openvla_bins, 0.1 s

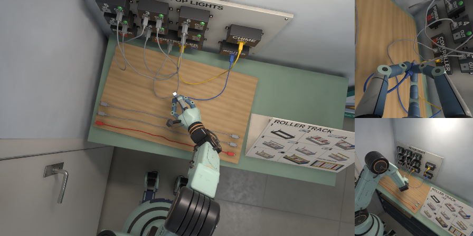R 2 -78 1035, -42 -74 53, 68 -64 -36, 6, tips 0 -15 146, 3 2 141, -11 7 146. Base. Camera 2015, 2 -8 -100

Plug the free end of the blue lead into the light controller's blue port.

136 118 130 129 128 141 0 128 130 127 127 127 127 129 127 127 128 128 128
